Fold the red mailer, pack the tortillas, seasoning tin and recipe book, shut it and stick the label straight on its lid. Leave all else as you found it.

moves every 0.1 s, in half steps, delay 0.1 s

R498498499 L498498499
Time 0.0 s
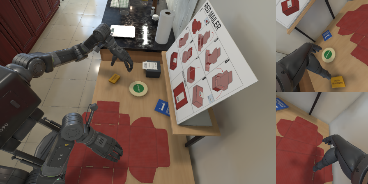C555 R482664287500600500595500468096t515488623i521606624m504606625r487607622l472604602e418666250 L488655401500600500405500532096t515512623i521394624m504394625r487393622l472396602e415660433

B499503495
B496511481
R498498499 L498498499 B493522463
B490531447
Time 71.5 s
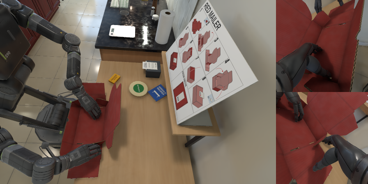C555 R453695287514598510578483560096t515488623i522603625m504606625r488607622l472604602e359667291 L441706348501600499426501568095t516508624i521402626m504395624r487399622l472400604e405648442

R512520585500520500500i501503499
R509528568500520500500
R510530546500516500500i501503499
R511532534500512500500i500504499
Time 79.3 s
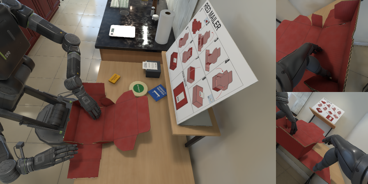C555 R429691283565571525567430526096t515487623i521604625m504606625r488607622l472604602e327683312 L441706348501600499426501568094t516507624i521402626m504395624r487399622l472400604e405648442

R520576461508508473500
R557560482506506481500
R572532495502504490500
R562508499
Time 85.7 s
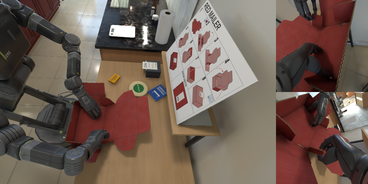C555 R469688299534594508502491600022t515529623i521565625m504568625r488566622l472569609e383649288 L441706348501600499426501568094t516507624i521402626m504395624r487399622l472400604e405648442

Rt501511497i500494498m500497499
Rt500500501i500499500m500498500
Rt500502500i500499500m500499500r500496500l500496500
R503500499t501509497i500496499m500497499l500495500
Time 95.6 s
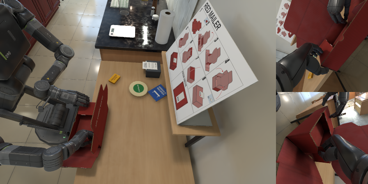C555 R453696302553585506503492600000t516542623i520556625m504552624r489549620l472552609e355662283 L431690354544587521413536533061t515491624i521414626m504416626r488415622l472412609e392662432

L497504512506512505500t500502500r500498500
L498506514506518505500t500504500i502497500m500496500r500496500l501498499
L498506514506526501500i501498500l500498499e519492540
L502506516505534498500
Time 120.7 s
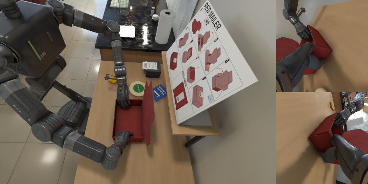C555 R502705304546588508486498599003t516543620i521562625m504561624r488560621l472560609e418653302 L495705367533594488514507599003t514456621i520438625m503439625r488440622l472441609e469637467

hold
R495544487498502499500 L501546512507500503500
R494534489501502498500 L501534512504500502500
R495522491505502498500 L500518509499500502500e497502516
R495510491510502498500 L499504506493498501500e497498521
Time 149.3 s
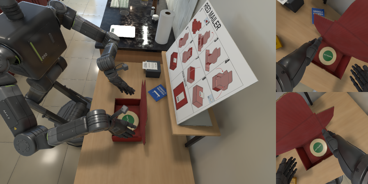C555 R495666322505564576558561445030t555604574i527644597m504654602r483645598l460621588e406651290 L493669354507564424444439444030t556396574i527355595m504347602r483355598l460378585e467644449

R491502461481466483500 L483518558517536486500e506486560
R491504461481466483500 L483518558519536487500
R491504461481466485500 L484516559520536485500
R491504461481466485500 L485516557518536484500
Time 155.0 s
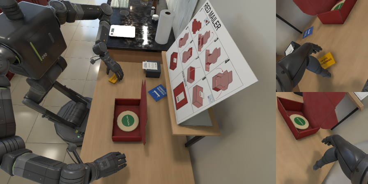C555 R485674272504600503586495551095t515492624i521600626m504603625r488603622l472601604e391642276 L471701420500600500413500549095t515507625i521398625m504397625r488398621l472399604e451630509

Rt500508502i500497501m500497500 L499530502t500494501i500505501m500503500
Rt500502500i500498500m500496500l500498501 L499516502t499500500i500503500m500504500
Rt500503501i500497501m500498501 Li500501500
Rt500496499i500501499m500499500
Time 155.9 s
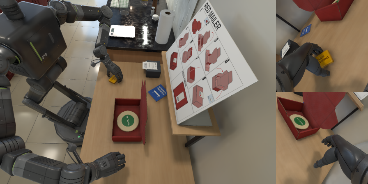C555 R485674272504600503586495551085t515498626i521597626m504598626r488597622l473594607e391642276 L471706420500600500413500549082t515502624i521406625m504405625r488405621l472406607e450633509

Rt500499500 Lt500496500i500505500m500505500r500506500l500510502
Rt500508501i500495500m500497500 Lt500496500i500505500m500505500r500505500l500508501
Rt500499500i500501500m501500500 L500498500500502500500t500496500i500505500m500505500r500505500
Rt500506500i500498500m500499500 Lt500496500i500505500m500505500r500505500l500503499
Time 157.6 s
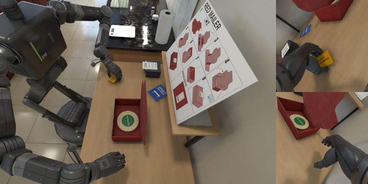C555 R485674272504600503586495551083t515498625i521596626m504596625r488597622l473593608e391642276 L472706420500600500413500550051t515488624i521422626m504422625r487422622l472426609e450633509

hold
Lr500503499
hold
Rt500501500m500499500r500499500l499502499
Rr500497500 L499488502
Rt500506501i500497500m500498500r500495500l499500500 L499474502
Rt500502500m500497500r500497500 L504440495
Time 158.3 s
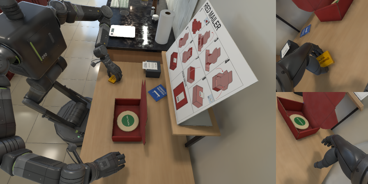C555 R485674272504600503586495551082t515499625i521596626m504595625r488595622l473592608e391642276 L471706420500600500413500550050t515488624i521423625m504423625r487423621l472427609e450633509

Rt500503500i500496500m500495500r500496500l499500500 L510410487498498499500e516460498
Rt500501499i500496500m500495500r500496500l500499500 L519410458500492500500e542470466
Rt500502500i500496500m500495500r500495500l500499500 L529434425500488500500e562492425
Rt500503500i500496500m500495500r500496500l500499500 L535454397500486500500e575510393
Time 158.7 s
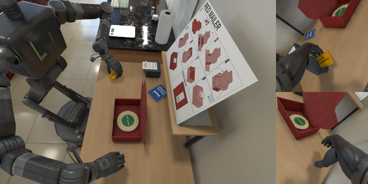C555 R484674272504600502586495551074t515503625i521592626m504591625r488590622l473589609e391642276 L474691417500600500412500548050t515488624i521423625m504423625r487423621l472427609e453627508

Rt500504500i500496500m500495500r500496500l499499499 L540464393500486500500e567510385
Ri500496500m500495500r500496500l499500499 L539468390500484500500e558510377
Rt500504500i500496500m500495500r500495500l499501499 L536472391501484498500e547506376
Rt500504500i500496500m500496500r500496500l499503498 L532478390501484498500e537506374
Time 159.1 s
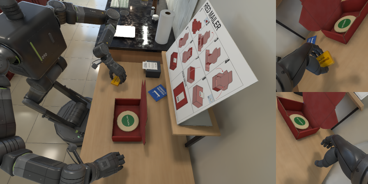C555 R485675272504600503586495551066t515506625i521587626m504585625r488586622l473584611e391642276 L480685399500600500409500541050t515488624i521423625m504423625r487423621l472427609e467629486

R498496504t500504500i500496500m500496500r500495500l499507498 L533482388499486497500e527504376
Rt500504500i500496500m500496500l499508498 L533486388498486499500e517504376
Rt500504500i500495500m500495500r500495500 L533490388498484499500e507502378
Rt500504500i500495500m500496500 L531492387498484499500t499481497i499510499e498500374
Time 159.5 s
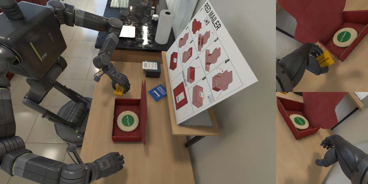C555 R485675272504600503586495551055t515511625i521582626m504580625r488580622l473586610e391642276 L488681374500600500405500530050t515488624i521423625m504423625r487423621l472427609e473630461

Rt500506500i500495500m500495500r500495500 L529496388499484497500e488498376
Rt500504500i500494500m500496500r500496500 L529496388499486497500e480492375
Rt500504500i500494500m500496500r500496500 L529496388498486499500
Rt500504500 L527498402498486499500
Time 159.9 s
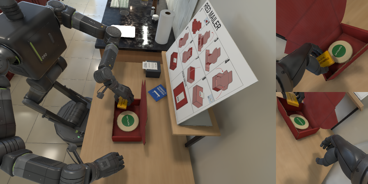C555 R485674272504600503586495551043t515516625i521576626m504574625r488574622l472590609e391642276 L495680352500600500402500519050t515488624i521423625m504423625r487423621l472427609e472629437

Rt500504500 L521498424499488497500
Rt500501500 L515496456499494497500
Rt500505499i500497499m500498499 L507496485
Rt500502500i500500499m499500500l500497501
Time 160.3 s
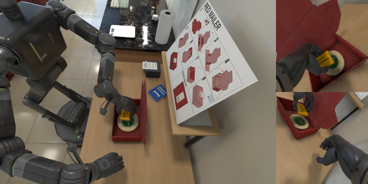C555 R485675272504600503586495551036t515520625i521571626m504571625r488572622l472590609e391642276 L499680335500600500401500512050t515488624i521423626m504423625r487423621l472427609e465628418

Ri500501500l500486501
Rm500501500
hold
hold
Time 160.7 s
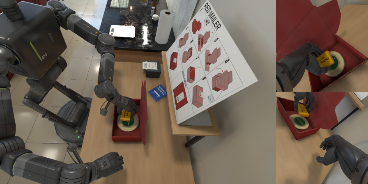C555 R485674272504600502586495551035t515522625i521572625m504571625r488572622l472578610e391642276 L500680335500600500401500512050t515488624i521423626m504423625r487423621l472427609e465628418

Rl500498499 L497496501
Rl500498499
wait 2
L504528502
L510558502
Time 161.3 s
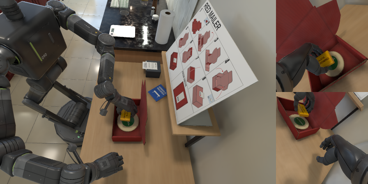C555 R485674272504600503586495551035t515522625i521572625m504571625r488572622l472574609e391642276 L499680335501600500401501512050t515488624i521423626m504423625r487423621l472427609e465628418

L507582503
L504578502500498500500
L498570504e479528484
L498554504500500500500t500486498i500508499m501504499r500502500e484518486
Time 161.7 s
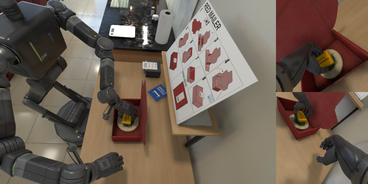C555 R485674272504600503586495551035t515522625i521572625m504571625r488572622l472574609e391642276 L501694335500600500401500512050t515488624i521423626m504423625r487423621l472427609e462634416

L498528504t500495500i500503500m500501500r500501500
Lt500501500i500499500m500499500r500499500l500499500
L499496502t500501500i500498500m500499500r500499500l500498500
Lt500501500i500498500m500498500r500498500l500497500
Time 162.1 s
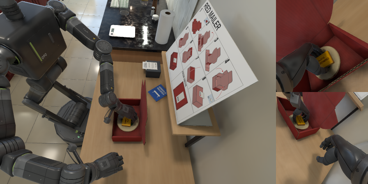C555 R485674272504600503586495551035t515522625i521572625m504571625r488572622l472574609e391642276 L501701335500600500401500512052t515489624i521422626m504422625r487423621l472427609e460637415

Lt500502500i500498500m500497500r500497500l500497500
Lt500505500i500494500m500494500r500493500l500493500
Lt500505500i500492500m500492500r500491500l500486500
Lt500503500m500494500l501490500
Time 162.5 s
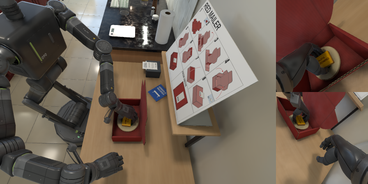C555 R485674272504600503586495551035t515522625i521572625m504571625r488572622l472574609e391642276 L501701335500600500401500512058t515492624i521419626m504419625r487419621l472422609e460637415

hold
Lt500499500l501498500
hold
Lr501500500
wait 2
L499474502
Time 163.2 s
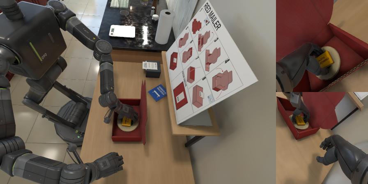C555 R485674272504600503586495551035t515522625i521572625m504571625r488572622l472574609e391642276 L501701335500600500401500512066t515494624i521413626m504413625r488412621l473410609e460637415

L498446504t500503500i500497500m500497500r500498500l500498499
L491414509
L484404521500502500500r500497500l500497499
L476418553500508500500t500503500i500497500m500497500r500496500e542468563
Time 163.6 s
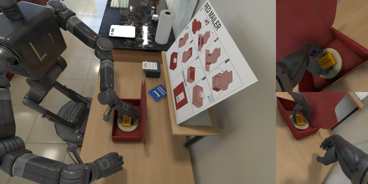C555 R485674272504600503586495551035t515522625i521572625m504571625r488572622l472574609e391642276 L501693335500600500401500511070t515496624i521410626m504411625r488411621l473409608e463633417

L472446586500512500500t500503500m500497500e548480598
L468470609498516499500t500505500i500496500m500495500r500495500l500497499
L467478617499516497500t500503500m500497500r500498500
L467480617501518498500t500505500i500495500m500495500r500495500l500495498
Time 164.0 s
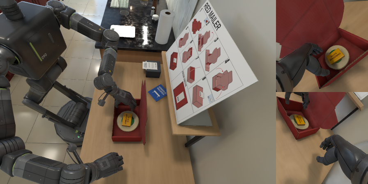C555 R485675272504600503586495551035t515522625i521572625m504571625r488572622l472574609e391642276 L496681349501600499402501518077t515499624i521407626m504407625r488406621l473406608e471629434

L470482616500518500500t500503500i500497500m500497500r500497500l500497499e513490622
L474482616500518500500t500505500i500495500m500495500r500495500l500496498e504488622
L480484616500516500500i500497500m500497500e496482625
L492486619501518498500t500505500i500495500m500495500r500495500l500496498e485482629
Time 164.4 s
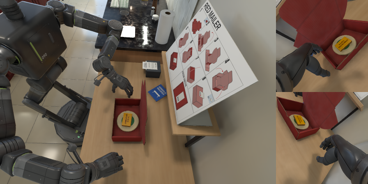C555 R485674272504600503586495551035t515522625i521572625m504571625r488572622l472574609e391642276 L490677371503600498405503530088t515504624i521402626m504402625r488402622l472402606e474628459

L509488616501518498500i500498500m500497500r500497500e475480629
L530492612501518498500t501504499i500496499m500494500r500495500l500496498e465476627
L548494603498516499500m500496500e459472615
L550498584498514499500t500503499i500497499m500496500r500496500
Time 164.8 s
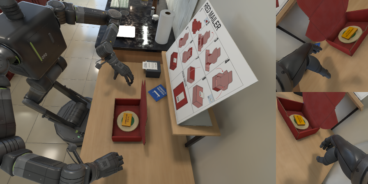C555 R485674272504600503586495551035t515522625i521572625m504571625r488572622l472574609e391642276 L491674393504600498409505541096t515510624i521398625m504397625r488397622l472398603e469624484

L542498563500510500500r500498500
L524498535500506500500
Li500499500
hold
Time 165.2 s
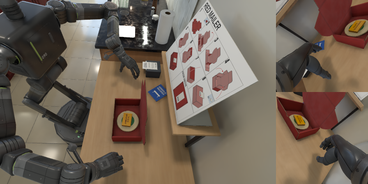C555 R485674272504600503586495551035t515522625i521572625m504571625r488572622l472574609e391642276 L499674406504600497412505548096t515512623i521395624m504394625r488393622l472396602e463621498

hold
L499498502
R497494503e500500496 L498496504e502504501
Re501508492 Le504510502
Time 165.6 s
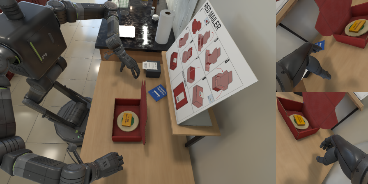C555 R485674272504600503586495551035t515522625i521572625m504571625r488572622l472574609e391642276 L500674406504600497412505548096t515512623i521396625m504393625r488393622l472396602e463621498

Re504518491 Le505516502
Re506524492 Le508520501
R500494500e506526492 Le508522501
Re507524490 Le508524501
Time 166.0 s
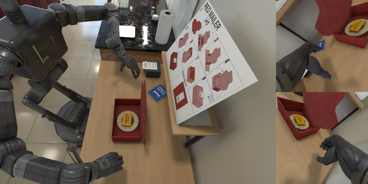C555 R485674272504600503586495551035t515522625i521572625m504571625r488572622l472574609e391645275 L499674406504600497412505548096t515512623i521396625m504393625r488393622l472396602e463623498

R499498502e506522492 L497498501e508522501
Re505518494 L497498501e507518499
L499500502e504510500
hold
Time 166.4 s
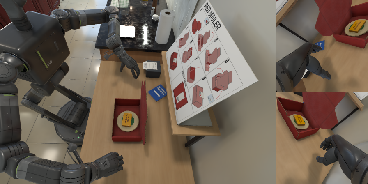C555 R485674272504600503586495551035t515522625i521572625m504571625r488572622l472574609e392650273 L499674406504600497412505548096t515512623i521396625m504393625r488393622l472396602e465628499

hold
L497498501
hold
hold
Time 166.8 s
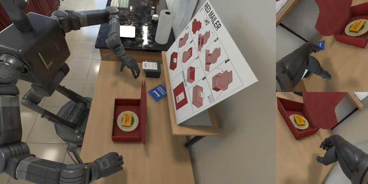C555 R485674272504600503586495551035t515522625i521572625m504571625r488572622l472574609e392650273 L500674406504600497412505548096t515512623i521396625m504393625r488393622l472396602e465628499

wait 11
Lt501504499i500493497m500498499r500499500
Lt498512494i500488494m500490494r500494497l499497498
Lt500519488i500480488m500484489r500490494l499493495
Lt502519486i500480486m500483487r500481487l498485488
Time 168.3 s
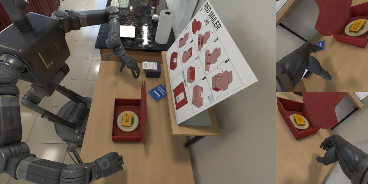C555 R485674272504600503586495551035t515522625i521572625m504571625r488572622l472574609e392650273 L500674406504600497412505548096t515517621i521392623m504391624r487391621l472396602e465628499

Lt500513489i500483486r500486489l498483485
Lt501506494m500491493
Lt498502498m500494496r500493494
Lt499500499l499496495
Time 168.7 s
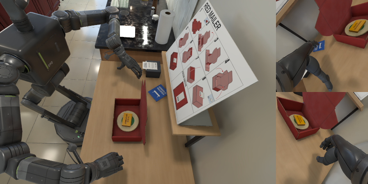C555 R485674272504600503586495551035t515522625i521572625m504571625r488572622l472574609e392650273 L500674406504600497412505548096t515535608i521373610m504374612r487375609l471381591e465628499

L506502501500502500500t500500499i500501501m501500500r500498499
L528510495500506500500t501497502i500503502m500502501
L552522491499512502500t501497503i500504503m500504503r500504503l501500500
L573530485499516502500t500498501i500502501m500501500
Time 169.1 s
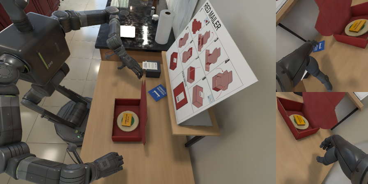C555 R485674272504600503586495551035t515522625i521572625m504571625r488572622l472574609e392650273 L502675406504600497413505549096t515536607i521371608m504371609r487371606l470378588e465628498

L583534482499518502500t500501499m500500501r500503502l501501502
L587534482499520502500t500497504i500504504m500504504r500504503l500502502
L586534484497520503500t500498503i500504503m500504504r500505504l501504504
L584534483497520503500t500497504i500504504m500506505r500505504e521510454
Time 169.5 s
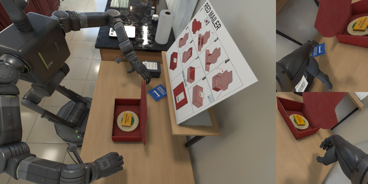C555 R485674272504600503586495551035t515522625i521572625m504571625r488572622l472574609e392650273 L517682402501600497419503559096t515534609i521374610m504373611r487374609l471380589e468631493

L585534481497518501500t500496503i500505504m500506504r500505504l501503503e523510444
L588534480497518501500m500505504r500504503l500503503
L587536482497518501500t500493504i500506504m500505504r500505503l500504504
L587534482499520502500i500506503m500505503r500504503l500504503
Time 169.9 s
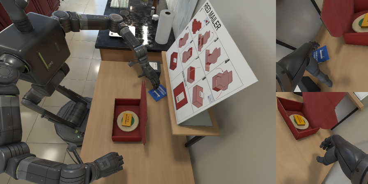C555 R485674272504600503586495551035t515522625i521572625m504571625r488572622l472574609e392650273 L532688399499600496427502568096t515529613i521379615m504379616r488380613l472383593e473633482

L583532482499518502500t500495503i500505504m500506504r500505503l500504503
L571528484499516502500t500498501i500504503
L558524489498512499500t500497501
L534514493498508499500t500497502m500501500l500501501
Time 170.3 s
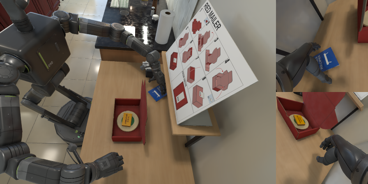C555 R485674272504600502586495551035t515522625i521572625m504571625r488572622l472574609e392650273 L551696395496600495437501578096t515523617i521386620m504386621r488386617l472389597e476638463

L513506499t500499501i500502501m500501500
Lt500502500i501500500m500500499
L500498504501500498500t500498501
L498498504t500498501m500499500
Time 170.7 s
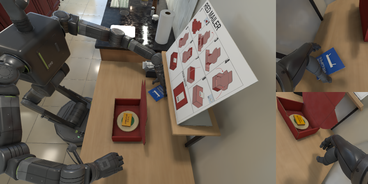C555 R485674272504600503586495551035t515522625i521572625m504571625r488572622l472574609e392650273 L555698394495600494440502580096t515521619i521388621m504388622r488387618l472390598e477639453

L499504502t500496501i500501500m500501501r500501501l500501500
L499522502500502500500t500498501m500501501
L498538504m500500499r500502501l500501501
L498540504t500495502i500502501m500501500
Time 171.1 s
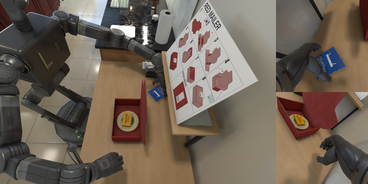C555 R485674272504600503586495551035t515522625i521572625m504571625r488572622l472574609e392650273 L555700394496600495440502580096t515518620i521389621m504388622r488387618l472391598e476640452

L498530504t500499500i500499500m500499500
L497516501t500496501i499500500m500501501
Lt500495502i500502501m500502501
Lt500495502i500502501
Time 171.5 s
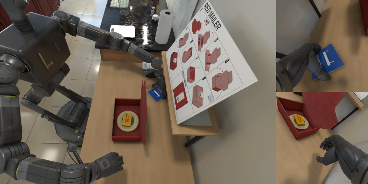C555 R485674272504600503586495551035t515522625i521572625m504571625r488572622l472574609e392650273 L555707394495600495441501580096t515516621i521389621m504388622r488389619l472391599e475643447

L498496504t500500501i500503502m500503502r500502502l500506504
Lt500500501i500503502m500504503r500504502l500507505
Li500504503r500504502
Lt500497501i500505502m500505501r500505501
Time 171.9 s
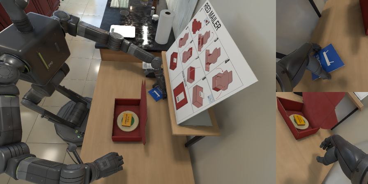C555 R485674272504600503586495551035t515522625i521572625m504571625r488572622l472574609e392650273 L556707394496600495441502580096t515513622i521392623m504391624r488390620l472396602e475643447

Lt500496502i500505502m500506501r500504501
Li500505501m500506500r500505501
Lt500502499i500499499m500506500r500506500
Li500499500m500505500
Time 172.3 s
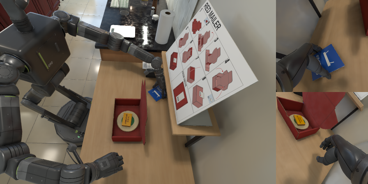C555 R485674272504600503586495551035t515522625i521572625m504571625r488572622l472574609e392650273 L556706394496600495441502580096t515511623i521397625m504395625r488395621l472398604e475643447

Lm500506500r500505500
Lm500506500r500499500l500497498
Lm500506500
Lt500492503i500503501m500501501r500501500l500496498
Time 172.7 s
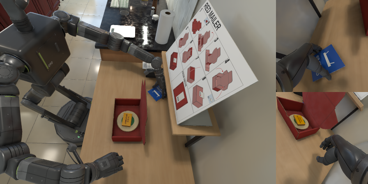C555 R485674272504600503586495551035t515522625i521572625m504571625r488572622l472574609e392650273 L556706394496600495441502580096t515514622i521396625m504400625r488401621l472398603e475643447

Lt500487504i500505502m500502501r500502500
hold
Lt499490503i500504501m500504501r500502501l500501500
Lm500505500r500503501
